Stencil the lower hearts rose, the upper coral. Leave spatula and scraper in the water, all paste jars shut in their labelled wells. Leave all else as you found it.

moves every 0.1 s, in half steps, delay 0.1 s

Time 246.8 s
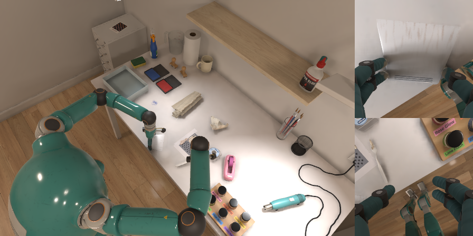C556 R527780367500600500517500401057t500462646i512536647m488536647e517715292 L471823428500600502499502400084t500552645i512452647m488451647e405767461

L484502477500448500500t500494500i500504500
L484502477500448500500i500504500m500506500
L485502475500450500500t500494500i500504500m500506500
L487504477500450500500i500504500m500506500
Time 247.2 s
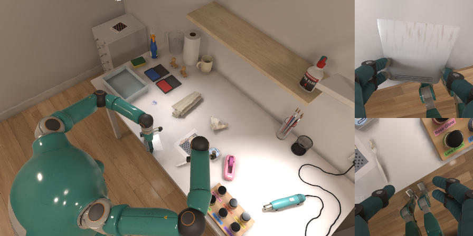C556 R527780367500600500517500401057t500462646i512536647m488536647e517715292 L468823423500600501538501407079t500550645i512455647m488453647e404770460

L488504479500456500500t500496500m500505500
L490504483499464502500
L494504491499480502500t500499500
Li500501500
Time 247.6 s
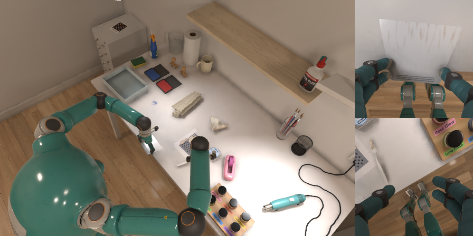C556 R527780367500600500517500401057t500462646i512536647m488536647e517715292 L466823419500600501563501423074t500547645i512457647m488455647e404773459

Lm500502500
Lt500500501
L500498500
L500476500502502501500i500499500
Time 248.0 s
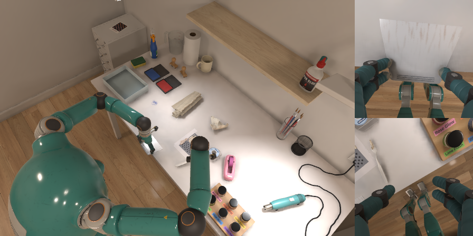C556 R527780367500600500517500401057t500462646i512536647m488536647e517715292 L465823419500600501564501423074t500548646i512458646m488455647e404773459

L499450502502510501500t500501500i500494500m500497500e509456511
L501438503500538500500t500502499m500495500e509442516
L502442501498566499500i500495500
L498454499506586499500
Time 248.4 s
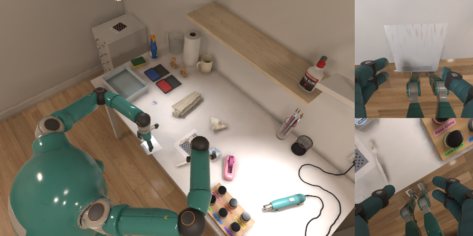C556 R527780367500600500517500401057t500462646i512536647m488536647e517715292 L465813419500600501548501412079t500549646i512453647m488453647e405766461

L496464495518594495500
L491482492537588489500e514448505
L485498490554578479500e516450501
L482510488563570473500
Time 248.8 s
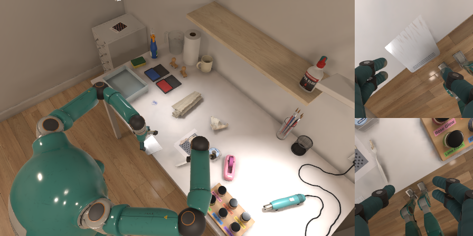C556 R527780367500600500517500401057t500462646i512536647m488536647e517715292 L464807418511597519485521403081t500549645i512452647m488452647e407756462

L483516486566566468500
L485518487564562466500
L485516490558558469500
L487510491546544476500e530488482
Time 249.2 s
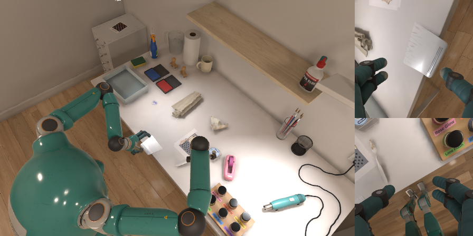C556 R527780367500600500517500401057t500462646i512536647m488536647e517715292 L462809417544577546457563436081t500549645i512452647m488452647e412753459

L490508493531530483500e535470478
L497504498516516491500e523476484
hold
hold
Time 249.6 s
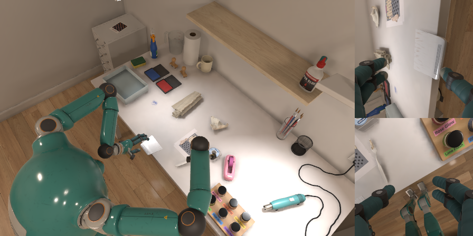C556 R527780367500600500517500401057t500462646i512536647m488536647e517715292 L460811415566557549454582466081t500549645i512452647m488452647e418750455

hold
hold
hold
L502502501
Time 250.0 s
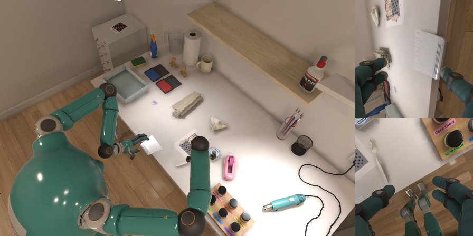C556 R527780367500600500517500401057t500462646i512536647m488536647e517715292 L460810415565557549454582465081t500549645i512452647m488452647e418750455

hold
hold
hold
L504522498t500490500i500509500m500508500e512502489
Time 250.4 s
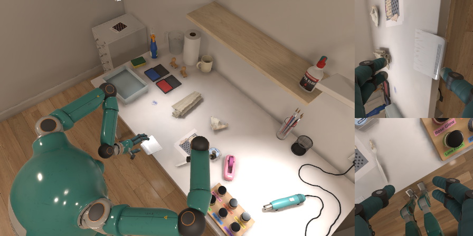C556 R527780367500600500517500401057t500462646i512536647m488536647e517715292 L460811415565557549454582465081t500549645i512452647m488452647e418750456

L506544495t500486500i500512500m500512500e525506478
L506552495i500512500m500512500e529506472
L505548496t500499500i500501500m500501500e526504472
L504544498t500496500i500504500m500504500e525502474
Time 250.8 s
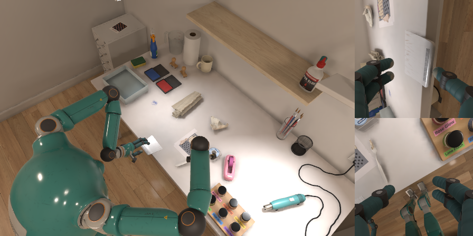C556 R527780367500600500517500401057t500462646i512536647m488536647e517715292 L461820415565557549454582465057t500537645i512463647m488462647e422751452

L502538501t500500501i500501500m500501500e521500476
L507522505t500496500i500504500m500504500e516490484
L512508508i500503500m500503500e510482490
Lt500497500
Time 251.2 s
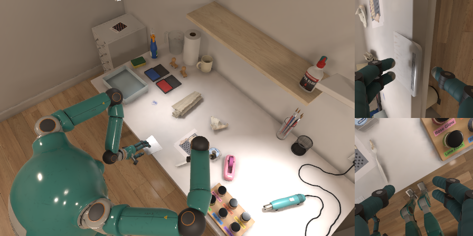C556 R527780367500600500517500401057t500462646i512536647m488536647e517715292 L462826415565557549455582465055t500536646i512464647m488464647e427750447

Lt500494499i500505499m500505499
L500500500t500499500i500501500m500502500
Lt500501500
hold
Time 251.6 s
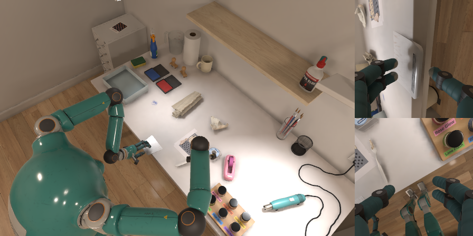C556 R527780367500600500517500401057t500462646i512536647m488536647e517715292 L463826416565558549454582465047t500532645i512468646m488468647e428749446

hold
Lt500501500
L498498499
hold
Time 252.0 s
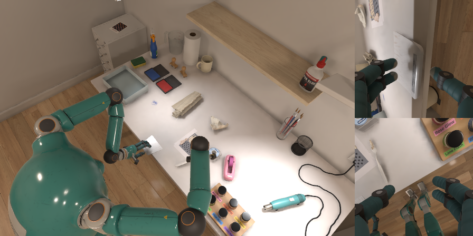C556 R527780367500600500517500401057t500462646i512536647m488536647e517715292 L463826416565558549454582465049t500534645i512467647m488467647e428749447

L500500500
hold
hold
Lt500495500i500505500m500505500
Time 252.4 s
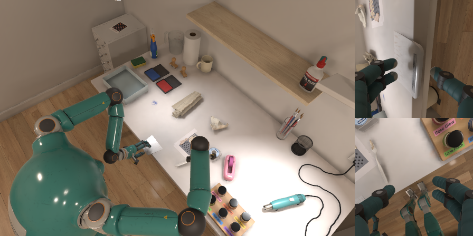C556 R527780367500600500517500401057t500462646i512536647m488536647e517715292 L463826416565558549454582465050t500534645i512467647m488467647e428749447

hold
Lt500495500i500505500m500505500
Lt500495500i500505500m500506500
Lt500495500i500505500m500506500
